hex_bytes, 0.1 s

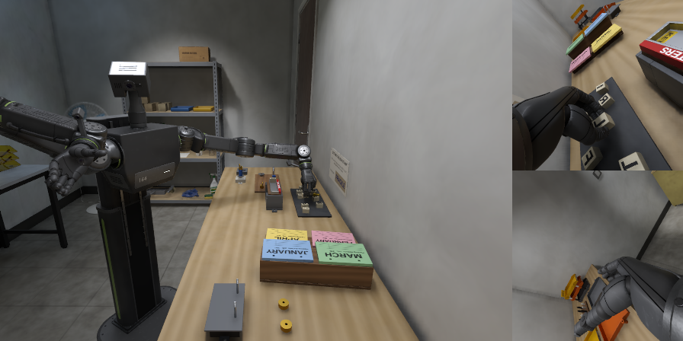R -351 158 538, 77 -2 -64, -59 38 -72, 81, tips 13 -10 103, 18 89 104, 3 90 105, -11 90 102, -24 88 86. L 238 507 1269, 0 100 0, -13 0 99, 16, tips 13 -25 104, 20 -53 105, 5 -53 105, -8 -34 49, -18 -34 44. Base. Camera 566, 0 29 96, 100 0 0

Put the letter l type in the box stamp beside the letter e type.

800800800800800800000800800800800800800800800800800800800800800800805802803800800800FCF800800800800800800800800800800800800800800800800800800
